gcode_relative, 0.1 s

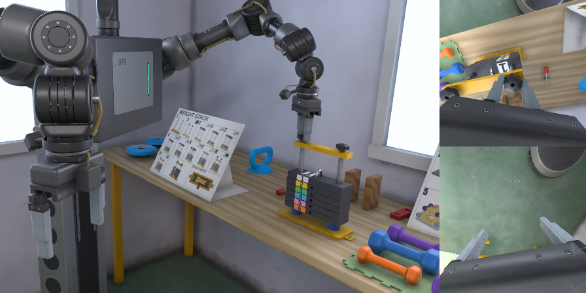R 354 -550 1014, 0 0 -100, 0 100 0, 110. L 594 234 1034, 0 0 -100, -56 83 0, 35. Base. Camera 754 -1021 1308, -32 91 -25, 94 34 3

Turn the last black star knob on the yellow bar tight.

T2 G91 G1 X0.0 Y0.0 Z-0.5 A0.2 B0.1 C1.4 S26.5
